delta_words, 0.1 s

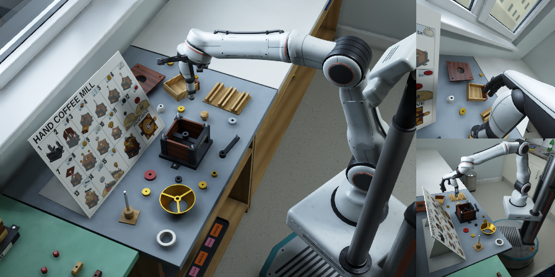R -70 1254 1377, 0 100 2, -16 -2 99, 96, tips 21 8 176, 34 125 178, 9 125 178, -14 57 94, -30 55 85. Base. Camera 1389, 0 74 67, 100 1 0

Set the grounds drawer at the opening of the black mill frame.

R left 3 down 4 away 40 ccw 10t500501500i500500500m500500500r500500500l500500500 B500500500
